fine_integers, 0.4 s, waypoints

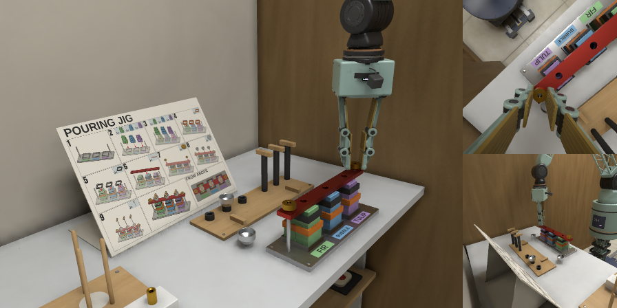R 703 -130 137, 0 0 -100, 77 64 0, 25. Camera 323 697 456, 66 -68 -32, -72 -69 -3
70309,-13037,13691,13343,28424,-13,2506

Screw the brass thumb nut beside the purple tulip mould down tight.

70306,-13028,13685,21795,22606,-33,1540
